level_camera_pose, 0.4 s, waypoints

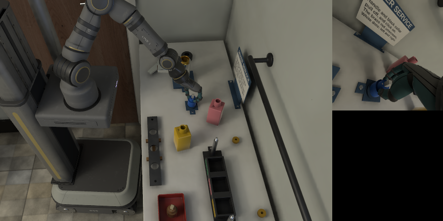R 111 952 781, 0 100 0, 91 0 -42, 18, tips 13 23 104, 18 54 105, 4 52 105. Base. Camera 1007, 0 80 60, 100 0 0
R528738445500600500591500458018t500500500i500500500m500500500 B500500500

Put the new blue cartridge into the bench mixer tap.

R527724450500600500591500458003t501516496i500490497m500494498
